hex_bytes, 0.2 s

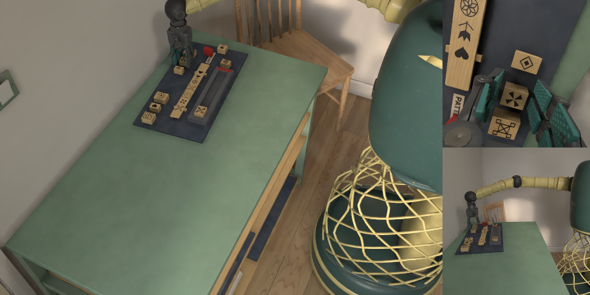R -188 1231 1475, 1 100 0, -94 1 34, 48. Camera 1272, -2 77 64, 100 3 0

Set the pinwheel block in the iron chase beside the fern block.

8037F8806800800800C37
